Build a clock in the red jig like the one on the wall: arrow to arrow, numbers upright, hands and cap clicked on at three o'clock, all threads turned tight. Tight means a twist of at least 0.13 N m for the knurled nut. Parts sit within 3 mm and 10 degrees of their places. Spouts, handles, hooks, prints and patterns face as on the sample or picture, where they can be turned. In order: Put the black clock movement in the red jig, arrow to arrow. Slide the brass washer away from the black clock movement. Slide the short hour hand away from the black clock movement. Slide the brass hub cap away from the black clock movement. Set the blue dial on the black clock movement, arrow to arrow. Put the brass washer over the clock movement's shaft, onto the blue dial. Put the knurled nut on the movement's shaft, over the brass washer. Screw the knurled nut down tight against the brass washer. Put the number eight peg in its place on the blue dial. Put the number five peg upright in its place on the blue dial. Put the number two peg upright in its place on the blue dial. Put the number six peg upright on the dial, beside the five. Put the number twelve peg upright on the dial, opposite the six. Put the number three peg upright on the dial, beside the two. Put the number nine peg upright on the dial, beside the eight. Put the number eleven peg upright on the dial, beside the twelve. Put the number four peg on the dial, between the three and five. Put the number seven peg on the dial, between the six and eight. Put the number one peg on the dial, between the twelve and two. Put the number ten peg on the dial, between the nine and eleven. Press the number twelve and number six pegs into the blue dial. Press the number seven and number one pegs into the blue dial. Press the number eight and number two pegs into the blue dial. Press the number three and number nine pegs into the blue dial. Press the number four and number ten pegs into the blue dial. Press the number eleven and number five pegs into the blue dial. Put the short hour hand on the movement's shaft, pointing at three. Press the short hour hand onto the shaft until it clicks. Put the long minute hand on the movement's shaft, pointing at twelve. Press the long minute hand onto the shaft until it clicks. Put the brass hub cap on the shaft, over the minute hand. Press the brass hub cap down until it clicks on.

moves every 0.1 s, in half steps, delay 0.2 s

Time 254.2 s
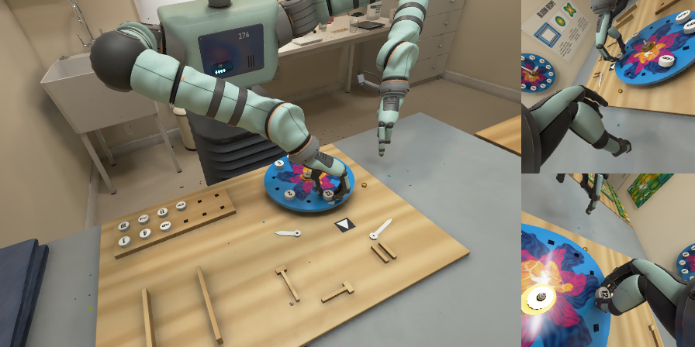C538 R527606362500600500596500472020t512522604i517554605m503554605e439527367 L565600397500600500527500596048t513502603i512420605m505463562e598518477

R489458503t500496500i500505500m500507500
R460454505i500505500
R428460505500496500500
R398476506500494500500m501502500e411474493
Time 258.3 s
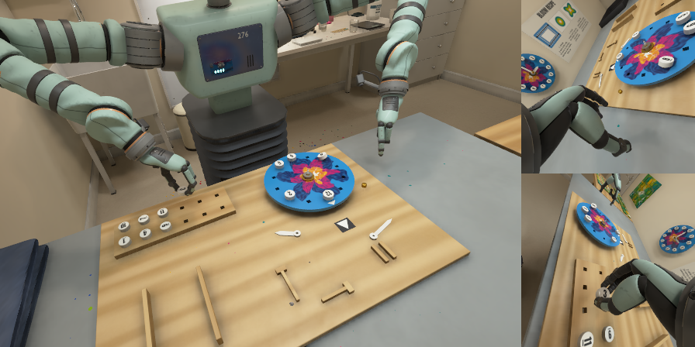C538 R448597367499600500595501469017t513524604i518553605m503553605e365517390 L565599397500600500527500596048t513502603i512420605m505463562e597518477

R578496509500560497500e580512430
R590496511500572497500e618512416
R600494513499578499500i499491497e658510417
R601496514499580499500e683504435
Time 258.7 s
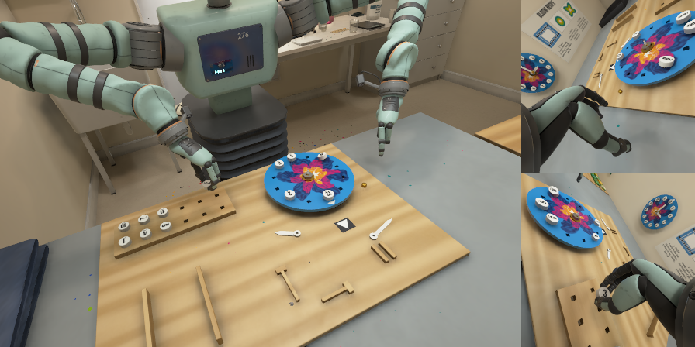C538 R465597369499600501572501430016t513525604i518553605m503554605e383519375 L565600397500600500527500596048t513502603i512420605m505463562e598518477

R601498514499580499500e691496460
R599498514499578499500e688486490
R590506514500570500500e674490515
R576518514500562500500
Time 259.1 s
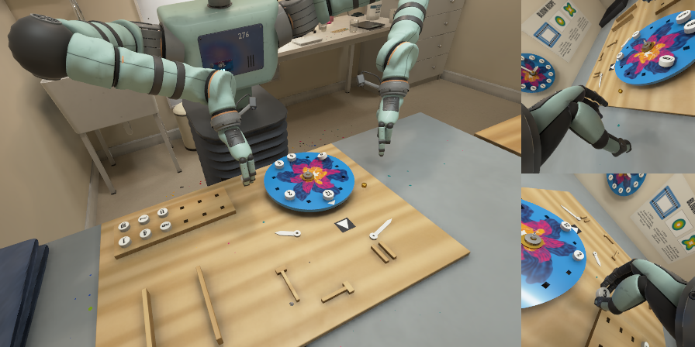C538 R488597371500600500520500402016t513525604i518553605m503554605e423518366 L565600397500600500527500596048t513502603i512420605m505463562e598518477

R546530508499540499500
R516534502499516499500
R499524501
Rt500511497i499494498m500494498
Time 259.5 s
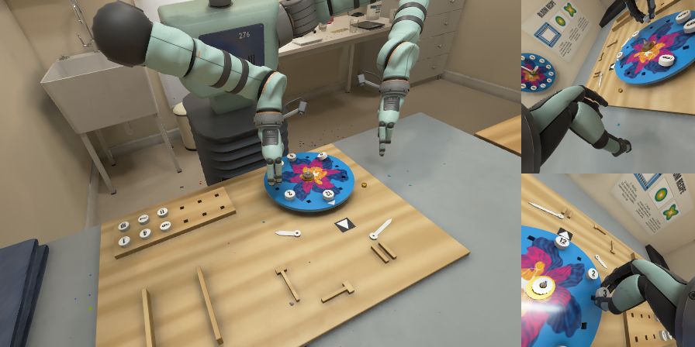C538 R499603373500600500489500401016t513525604i518553605m503554605e444520370 L566600397500600500527500596048t513502603i512420605m505463562e597518477

Rt500510497i499495498m500495498
R499496501
hold
R499500501
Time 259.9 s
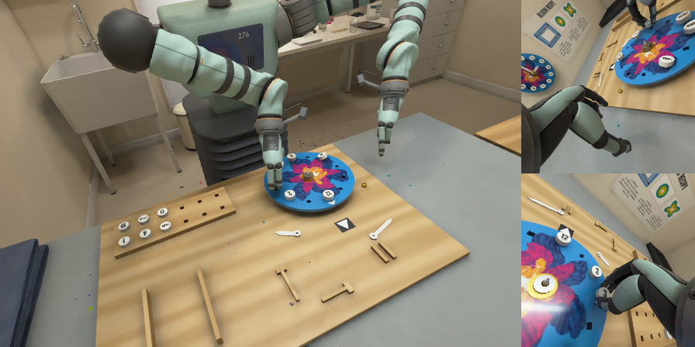C538 R499604373500600500490500401017t513524604i517553605m503554605e444521370 L565600397500600500528500596048t513502603i512420605m505463562e597518477

R499502501
R500502500
R497504500
R497504500
